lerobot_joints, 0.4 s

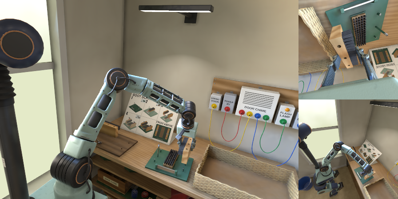R joints 2 35 -51 95 57 55 -76, 544 -313 924, 43 1 -90, 0 100 1, 53. Torso joints 243. Base. Camera -382 -436 1481, 88 35 -32, 39 -92 8
{"j1.pos": 2.0, "j2.pos": 34.8, "j3.pos": -51.2, "j4.pos": 95.4, "j5.pos": 57.2, "j6.pos": 55.1, "j7.pos": -75.7, "grip.pos": 39, "t1.pos": 243.2, "forward.pos": 0.0, "left.pos": 0.0, "turn_left.pos": 0.0}

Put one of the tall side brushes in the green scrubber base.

{"j1.pos": 4.3, "j2.pos": 37.1, "j3.pos": -47.4, "j4.pos": 98.5, "j5.pos": 61.3, "j6.pos": 50.6, "j7.pos": -80.7, "grip.pos": 31, "t1.pos": 243.3, "forward.pos": 0.0, "left.pos": 0.0, "turn_left.pos": 0.0}
